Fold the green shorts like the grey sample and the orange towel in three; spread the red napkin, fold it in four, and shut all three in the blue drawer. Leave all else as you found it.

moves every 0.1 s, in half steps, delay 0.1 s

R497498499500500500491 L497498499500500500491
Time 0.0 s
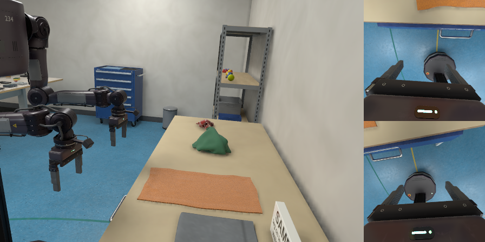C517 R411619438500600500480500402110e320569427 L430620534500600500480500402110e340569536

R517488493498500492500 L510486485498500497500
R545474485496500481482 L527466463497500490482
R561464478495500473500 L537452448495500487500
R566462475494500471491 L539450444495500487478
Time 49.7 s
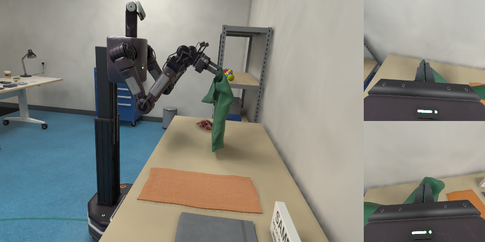C517 R552536576588545487483505402003e453585592 L566536674588546488491492401003e476580718

hold
hold
R475498494497502499500 L474498499501502497500
R451498487496504498500 L451498499502502496500
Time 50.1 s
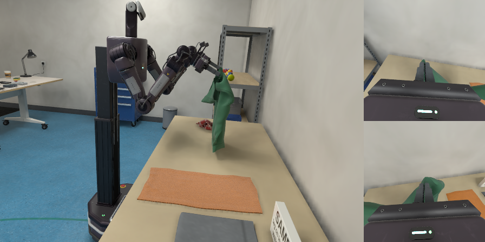C517 R552536576588545487483505402003e453585592 L566536674588545488491492401003e476580718

R440494484495504496500 L442496499502502496500
R441494486495504496500 L443496501501502495500
R445498486496504498500 L446498499502502496500
R449500484496504498500 L448498498502502496500
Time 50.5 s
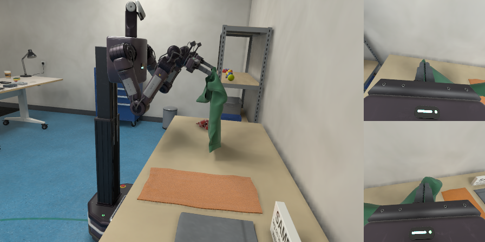C517 R539536572589543483480502402003e446589593 L553536674590543488489494401003e472580728

R448498482496506498500 L448498498502502496500
R451502484496506498500 L452502498502502496500
R484520489 L485520497502502499500
R521540492499500503500 L520540495501500502500
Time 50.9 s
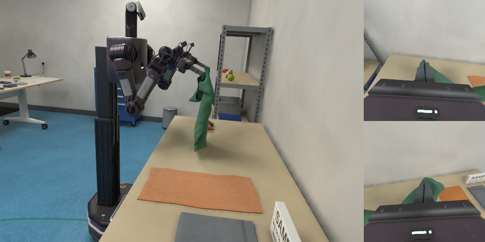C517 R529536569589541479477500403003e438591595 L544537674591540487487497401003e470575740

R540552493500500504500 L540550493500500504500
R542552492502500503500 L543550491500500504500
R537550492502498503500 L537550492502500503500
R533548497 L533550497502500503500
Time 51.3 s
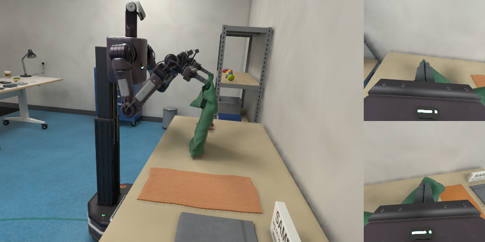C517 R538548567587544479477500403003e433592591 L553548672589544487488497401003e466580737

R534548499499500503500 L533548497
R535548496500500504500 L535548496499500503500
R535550493 L538550494500500504500
R536550495502498503500 L538550494
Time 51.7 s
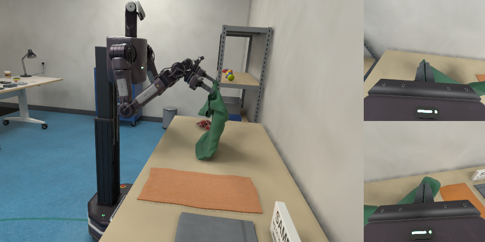C517 R547559567586547480478500403003e431592587 L561559671588546487488497401003e461585730

R536550495 L536550495501500502500e488516456
R537548497501500502500e511496480 L535550496500500504500e491514457
R536548495500500504500e515494477 L535548496500500504500
R535548496e518494487 L536548495
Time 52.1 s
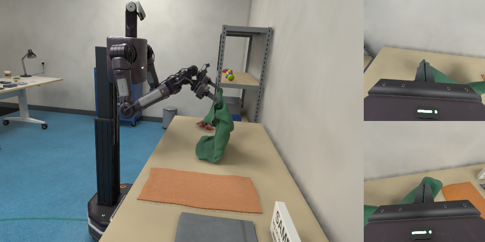C517 R556571565585549481478500402003e432592584 L570571670586549488488497401003e458589721

R535548496502500503500e519494493 L536548495499500503500
R536548498500498504500 L536548495500500504500
R537550497 L537548497
R536550495501500502500 L536548495499500503500
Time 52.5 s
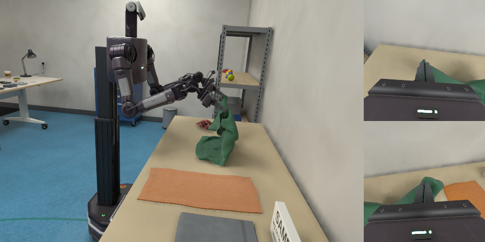C517 R564583564583552482479499402003e435591582 L579583669585552488488497401003e459589715

R535548496502500503500 L535550496500500504500
R535548496500498504500 L535548496502500503500
R535550496500498504500 L537548497502500503500
R537548497 L537548497500500504500
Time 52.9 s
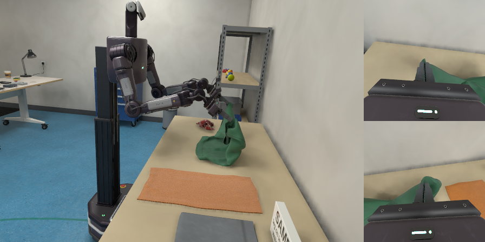C517 R573594563582555483480500402003e440589581 L588594667583554489488497401003e462588711

R537548497502500503500 L536548495
R535548496500500504500 L536548495499500503500
R535548496500500504500 L535550496500500504500
R535548496 L535548496
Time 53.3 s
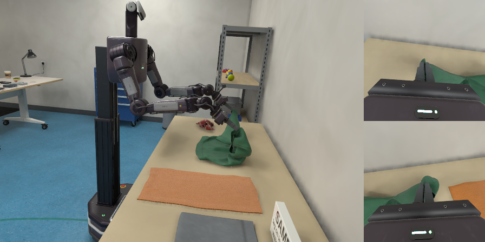C517 R582606562580557484480500402003e447587581 L597606666581557489488497401003e467586706

R536548498501498502500 L535548496499500503500
R536548498500498504500 L537548497500500504500
R537548497 L537548497500500504500
R537548497502500503500 L536548495500502504500
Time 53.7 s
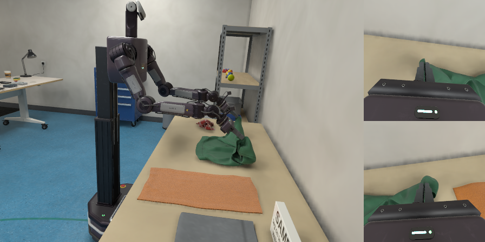C517 R591617561579560484481500402003e456582581 L606617665580559489488497401003e475582702

R535550496500500504500 L535550496
R532544495500498504500 L533544497501500502500
R517526497 L517526497
L501504502501500502500
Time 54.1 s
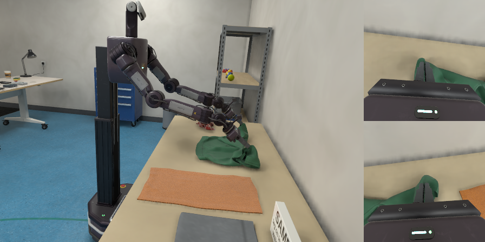C517 R599628559577562485482500402003e468574581 L614628664578561489488497401003e485573697

L492496502
hold
hold
hold
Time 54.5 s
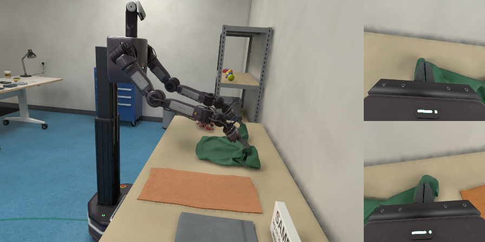C517 R599628559577562486482500402003e469573581 L614628664578562489488497401003e487571696

hold
L497498502
hold
R495496503
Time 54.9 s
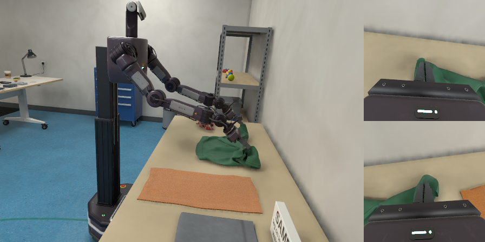C517 R599629559577562486482500402003e469573581 L614628664578562489488497401003e487571696

hold
hold
R495516496 L498516508
R496534489 L499534514
R496534489 L499532514
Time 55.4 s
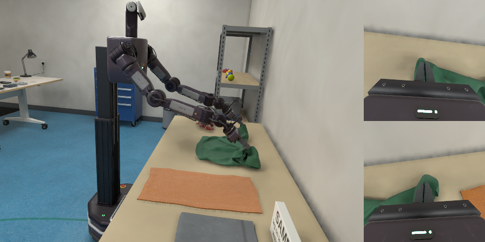C517 R599630559577562486482500402003e470572581 L614630664578562489488498401003e488570696

R493520492500500500514 L496520509500500500514
R492508498 L494508506
hold
hold
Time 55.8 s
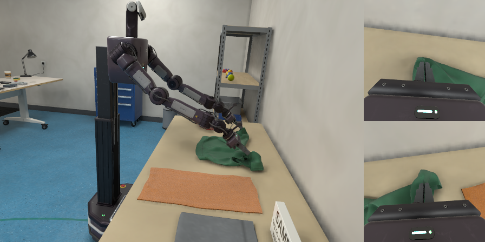C517 R599637557577562486482500402005e473569581 L615636666578562489488498401003e491566694

hold
hold
R494494501500500500517 L495496503500500500516
R494494501
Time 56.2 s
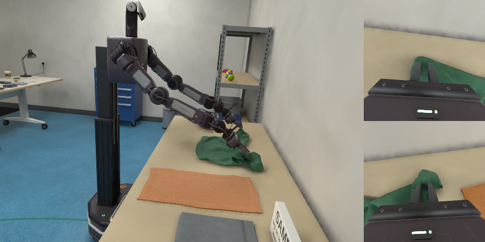C517 R599636557577562486482500402017e473568581 L615636666578562489488498401017e491566694

R494496501 L492494502
hold
R495496503500500500516 L492496502500500500517
hold
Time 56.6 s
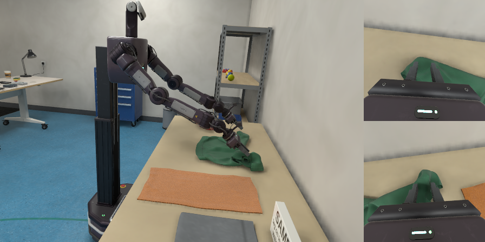C517 R599636557577562486482500402034e473569581 L615636666578562489488498401033e491566694

hold
R494494501
L492494502
R488488503 L487488505
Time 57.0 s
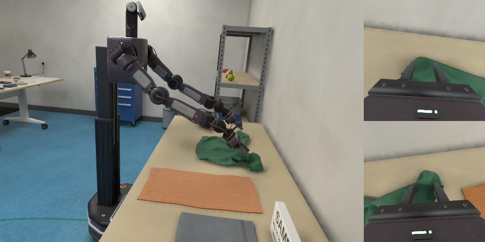C517 R599636557577562486482500402050e473568581 L615636666578562489488498401050e491566694

R481480504500500500504 L481480507500500500504
R471470506 L472468507
R465458507500500500506 L465456507499500498505
R458450508 L459450510
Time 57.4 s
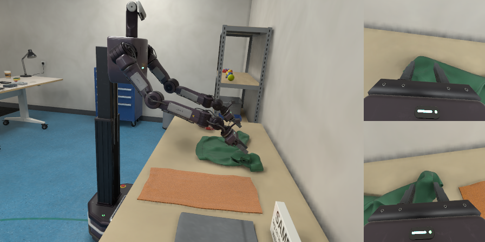C517 R595632558577563486482500402050e467575580 L611631667578562489488498401050e485574698

R459448510 L461448509
R474468506 L474466506
hold
hold
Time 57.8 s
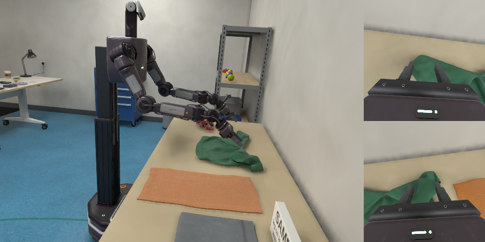C517 R588623559577563486482500402056e456582580 L604623668578562489488497401055e475581703

hold
hold
hold
hold
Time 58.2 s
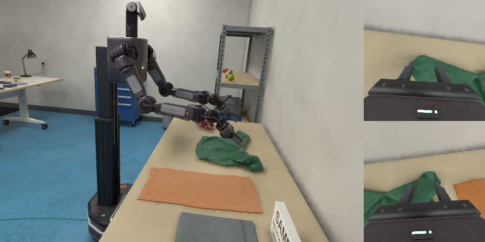C517 R589624559577563486482500402056e457582580 L605623668578562489488497401055e475581703

hold
hold
hold
hold
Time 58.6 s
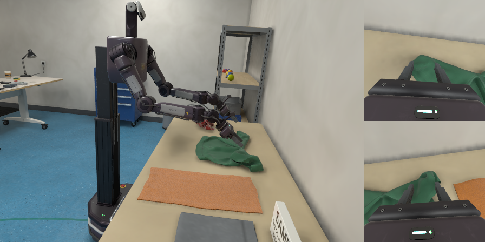C517 R589624559577563486482500402056e457582580 L605623668578562489488497401055e475581703

R465480507501502506500 L465482500501500506500
R430466511503502512500 L430468499504500514500
R414464511502500515500 L414466500503502517500
R416470510502500515500 L416472499503502517500
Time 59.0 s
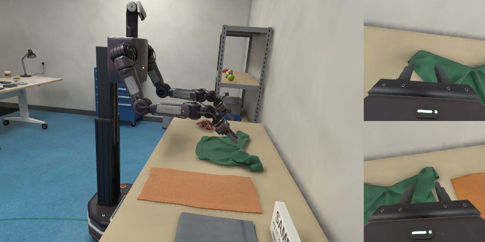C517 R579619560573567486481500402056e451585581 L595619668574567489488498401055e470585704

R422480509502502515500 L422480497505500516500
R425488511503502517500 L425486495505500516500
R424492510503502517500 L423492495504502519500
R420496510505500516500 L420496494504502519500
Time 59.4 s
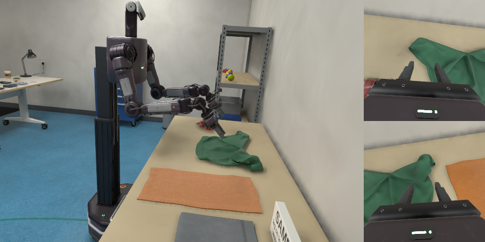C517 R562615563564576487480500402056e440590582 L578615667565576491487499401055e461589708

R420500510504498514500 L420502494504500514500
R420504510501496513500 L420508494503500512500
R422512509501496513500 L422512493502500515500
R424518510504496514500 L423516492502500515500
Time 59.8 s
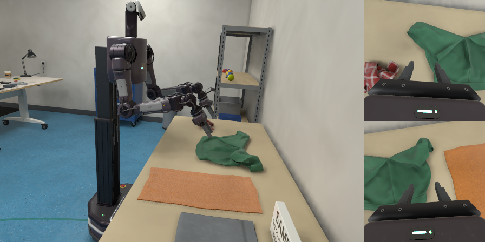C517 R545616564556582489482499402056e430593588 L560616665556583492487500401055e453591712

R423524508504496514500 L424524489503500512500
R422530509501496513500 L422528490503500512500
R423534508501496513500 L422532490501500513500
R430534507503496512500 L428534489501500513500
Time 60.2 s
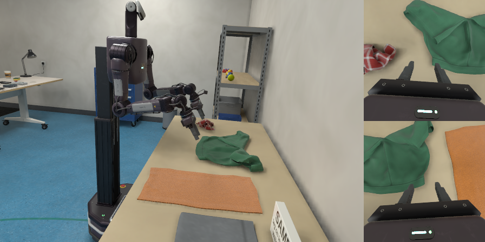C517 R528622566548588492485499401056e420594597 L543621663547588494487500401055e446592717

R455522503 L456524493
L486508499
hold
hold
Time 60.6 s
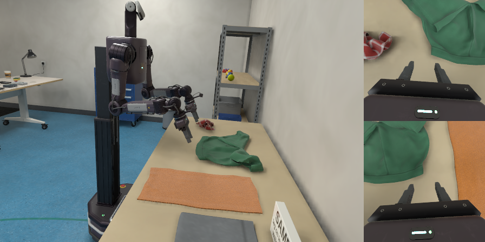C517 R520626567544590494486500401056e414593602 L536625662543590494487500401055e442592720

hold
hold
R521516499500500500497 L515516482
R543536498 L532536467500500500497
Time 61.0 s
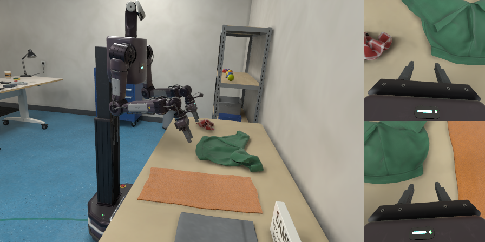C517 R521626567544590494486500401056e414593601 L536626661543590494487500401055e442592720

R551542496499500503500 L538542462500498500500
R548538495 L534538464
R537534497 L526536473
R528532500500500500497 L520534479499498498500
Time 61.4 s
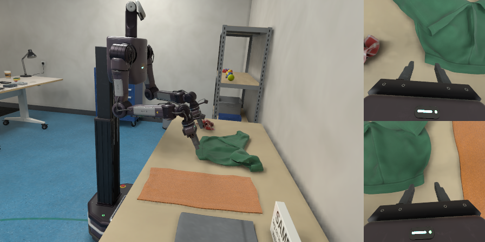C517 R532636566542590494486500401053e421594593 L545635653543590495488500401052e449592712

R522530501 L514530485
R516530500 L511530491500498500500
R510528501 L509530495
R505528501 L506528499
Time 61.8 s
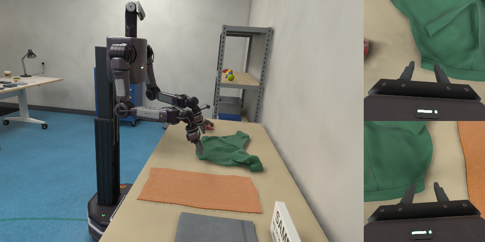C517 R537643565542590494486500401050e425593589 L548643650543590495489500401052e452592708

R502526499 L504526502500500500497
R500522500 L501522502
R501520502 L498522501
R501520502 L500520500
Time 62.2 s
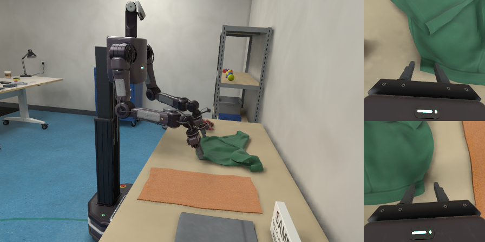C517 R538649565542590494486500401050e426593587 L549649649543590495489500401052e453591706

L501512502
R498502501 L499502503
hold
hold
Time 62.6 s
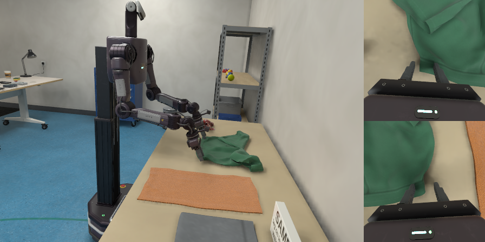C517 R538651565542590494486500401050e427593587 L549651649543590495489500401049e453591705

hold
hold
R494502506 L499504503
R489504509 L499508503
R491502508
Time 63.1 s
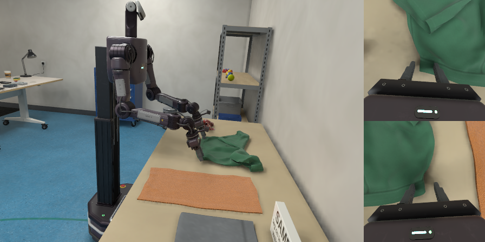C517 R538652566542590494486500401050e426593587 L549652650543590496489500401049e453591705

hold
hold
hold
R498500501 L498500501
R500500500
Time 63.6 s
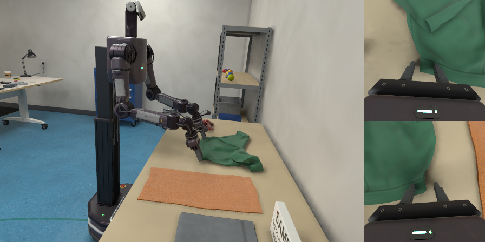C517 R537652566542590494486500401050e425593587 L549652650543590495489500401049e453591705

R500500500 L498500501
R500502500
R499502503500500500488 L499500503500500500489
hold
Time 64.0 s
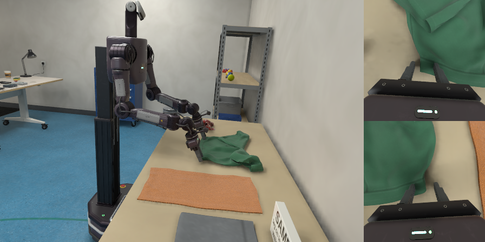C517 R537653566542590494486500401050e426593587 L549653650543590495489500401049e453591705

R498498501
hold
hold
hold
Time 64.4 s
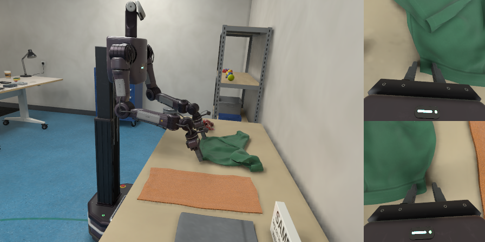C517 R537653566542590494486500401038e426593587 L550653650543590495489500401038e453591705

R498498501499500498487 L498500501499500498487
hold
R498498501500500500500
R498500501
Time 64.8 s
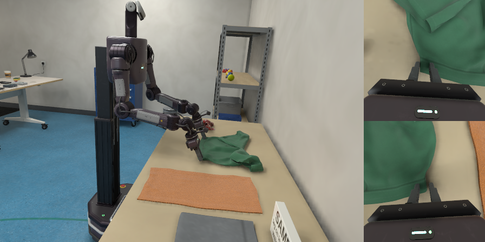C517 R537653566543590494486500401025e425593587 L550653650544590495489500401025e453591705

R499500503500500500488 L500500500500500500490
L500500500500500500490
L498498501500500500497
R498500501 L499500503
hold
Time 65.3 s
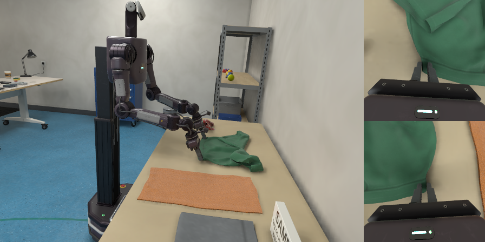C517 R537653566543590494486500401013e426593587 L550653650544590495489500401015e453591705

R500500500
R500500500
L498500501
R498502501
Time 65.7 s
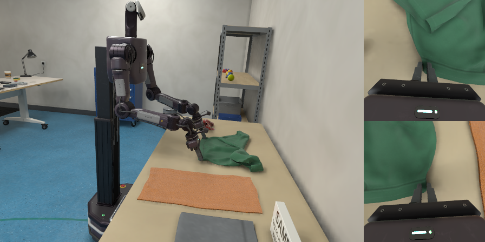C517 R538654566543590494486500401013e426593587 L550653650544590495489500401012e453591705

hold
L498502501
hold
R500500500500500500494 L498500501500500500494
R500502500500500500494 L499500503500500500494
R498502501500500500494 L499502503500500500494
hold
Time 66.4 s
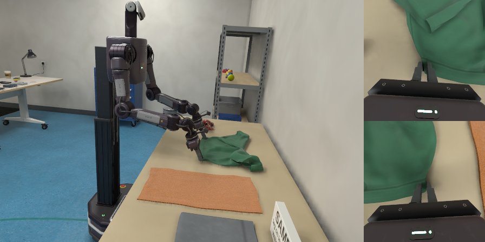C517 R538654566543590494486500401013e426593587 L550653650544590495489500401012e453591705

L498500501
R498500501500500500495
R498502501
L498502501
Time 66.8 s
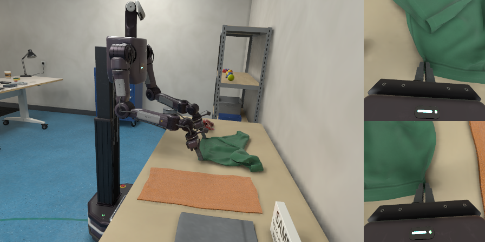C517 R538654566543590494486500401005e426593587 L550653650544590495489500401004e453591705

hold
L498500501
hold
hold
hold
R500502500
hold
R498502501 L498502501
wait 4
L498500501
hold
hold
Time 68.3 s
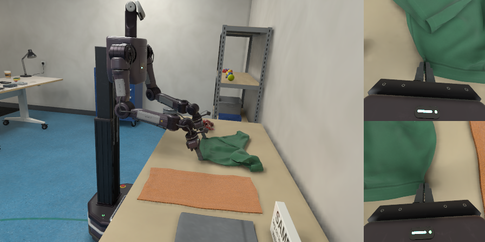C517 R538654566543590494486500401002e426593587 L550653650544590495489500401004e453591705

hold
hold
L498502501
hold
hold
L498500501
hold
hold
hold
hold
hold
L498502501
hold
L498500501
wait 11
L498502501
hold
hold
L498500501
hold
hold
hold
L498498501
R500500500
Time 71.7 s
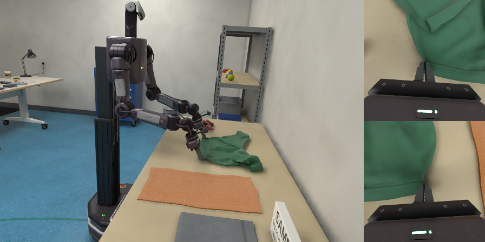C517 R538654566543590494486500401002e426593587 L550653650544590495489500401004e453591705

R500496500 L498494501
R501488502 L500486500
R499478503 L500478500
R499466503 L500466500
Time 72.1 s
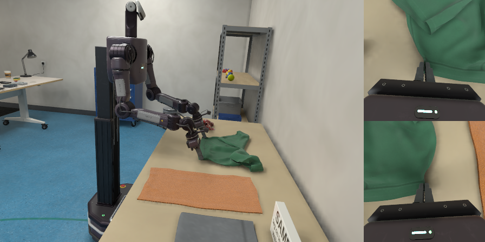C517 R538652566543590494486500401002e426593587 L550651649543590495489500401004e453591705

R502456503 L502456499
R504446502 L503446498500500500500
R505444501 L503444498
R504464502 L502464499
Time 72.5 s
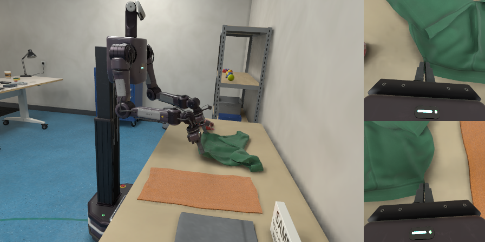C517 R539642566543590494486500401002e426593588 L551641649544590495489500401004e454591706

hold
L498498501
hold
R496498500
hold
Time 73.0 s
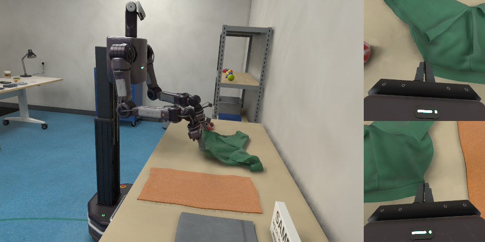C517 R539639567543590494486500401002e427593589 L551638649543590495489500401004e455591706

R501490502 L501492502
R514468504500500496500 L511470503500500496500
R523448503499500494500 L522448501499502494500
R525440504498500492500 L524442502500502493500
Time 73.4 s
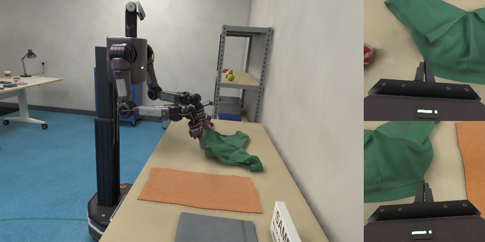C517 R541635567545589494486500401002e428593589 L553634649545589495489500401004e456591706

R525440504498500492500 L524440502499500491500
R525442504499500491500 L525442504498500492500
R525440504499500491500 L527442503498500492500
R525440504498502492500 L526444501500500493500
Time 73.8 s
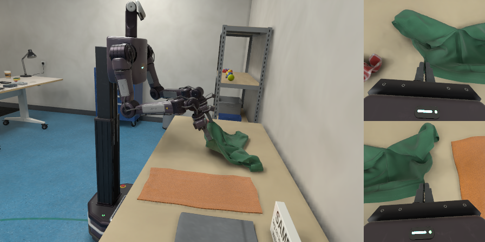C517 R547622567550586493487500401002e433592590 L559621649550586494488499401004e460589707

R527442503499502491500 L526442501500502493500
R529444502499500491500 L526444501499502491500
R527442503498498492500 L526444501499500491500
R527442503498500492500 L527444503499500491500
